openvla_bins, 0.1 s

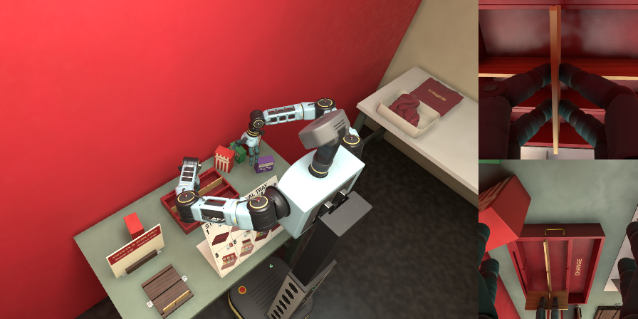R 29 -28 1756, -25 71 66, 64 63 -43, 112, tips 19 -66 131, 19 66 131, -19 66 131, -19 -66 131. L -240 163 1704, -12 64 76, 76 -43 49, 0, tips 19 5 130, 19 -8 130, -19 -7 131, -19 6 130. Base. Camera 1548, 9 -62 -78

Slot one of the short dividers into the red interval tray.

128 128 128 128 128 128 255 128 128 128 128 128 128 128 128 128 128 128 128 128 129 129 128 128 128 0 128 128 128 128 128 128 128 128 128 128 128 128 128 128 128
